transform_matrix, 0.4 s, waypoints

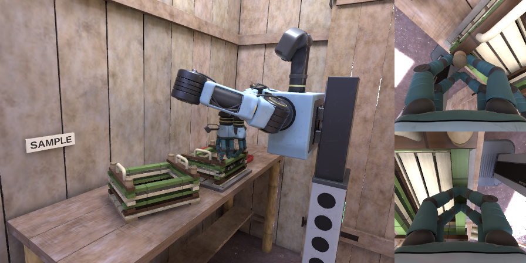R 299 -24 117, 1 0 -100, -100 1 -1, 0, tips 19 -6 129, 19 4 129, -19 6 130, -19 -4 130. L 288 111 144, 0 0 -100, 70 -71 0, 18, tips 18 17 130, 19 -18 131, -19 -5 130, -19 6 130. Base. Camera -173 1026 437, 54 -82 -19, -83 -56 4
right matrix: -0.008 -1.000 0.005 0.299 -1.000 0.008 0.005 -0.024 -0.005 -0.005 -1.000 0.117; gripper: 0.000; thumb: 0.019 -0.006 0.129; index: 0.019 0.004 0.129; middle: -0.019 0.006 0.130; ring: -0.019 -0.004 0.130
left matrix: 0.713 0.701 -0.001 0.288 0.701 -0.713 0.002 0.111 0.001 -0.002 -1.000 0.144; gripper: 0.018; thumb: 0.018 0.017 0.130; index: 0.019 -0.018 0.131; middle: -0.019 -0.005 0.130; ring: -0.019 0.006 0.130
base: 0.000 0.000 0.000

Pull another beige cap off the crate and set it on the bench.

right matrix: 0.168 -0.986 -0.003 0.305 -0.986 -0.168 0.001 -0.028 -0.001 0.003 -1.000 0.145; gripper: 0.035; thumb: 0.019 -0.027 0.131; index: 0.019 0.027 0.131; middle: -0.019 0.027 0.131; ring: -0.019 -0.027 0.131
left matrix: 0.713 0.701 -0.001 0.309 0.701 -0.713 0.002 0.113 0.000 -0.002 -1.000 0.178; gripper: 0.004; thumb: 0.018 0.010 0.129; index: 0.019 -0.007 0.127; middle: -0.019 0.003 0.126; ring: -0.019 -0.003 0.126
